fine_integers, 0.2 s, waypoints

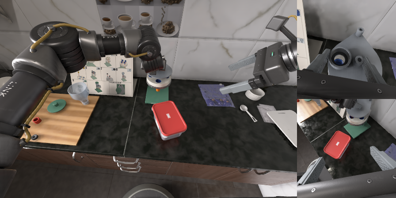R 427 -260 368, 41 49 -77, 83 -55 9, 110. L 691 -41 232, 77 -10 -63, -13 -99 0, 77. Base. Camera 128 -1 610, 66 -1 -75, -1 -100 0
42707,-26034,36772,-23944,-13416,-9292,11000,69066,-4119,23222,27881,-1844,13205,7711,0,0,0

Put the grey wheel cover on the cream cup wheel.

42727,-26065,36762,-23944,-13415,-9290,11000,69031,-4131,22561,27870,-1874,13170,6716,0,1,4
